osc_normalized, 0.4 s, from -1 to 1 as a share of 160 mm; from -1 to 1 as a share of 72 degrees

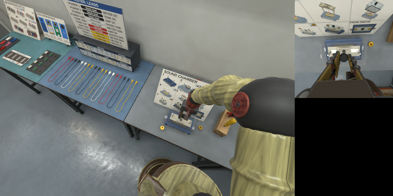R 427 230 143, 1 0 -100, 24 -97 0, 28. Base. Camera 28 235 986, 38 29 -88, 61 -79 0

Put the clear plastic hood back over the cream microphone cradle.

[0.000, -0.007, -0.010, 0.000, 0.000, 0.000, 0.76, 0.000, 0.000, 0.000]
